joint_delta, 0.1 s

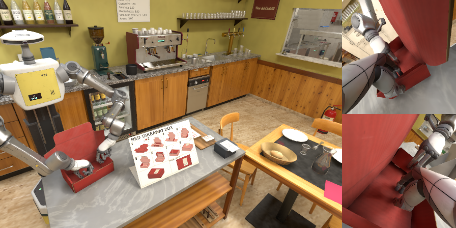R joints 81 31 -126 73 5 23 70, 624 -22 818, 0 2 -100, 1 100 2, 20, tips 16 34 133, 26 69 135, 7 70 135, -11 43 72. L joints 46 40 -51 92 86 -64 -46, 623 121 859, 0 0 -100, 1 100 0, 29, tips 15 -30 133, 26 -75 135, 7 -76 135, -11 -44 67. Torso joints 795. Base. Camera 1555 -307 1723, -58 65 -49, 73 68 3

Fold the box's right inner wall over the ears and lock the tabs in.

R486498505492501503491507t499493502i500500500m500500500r500500500 L499498497495496501497493t499496499i500504499m500503499r500500500 T499
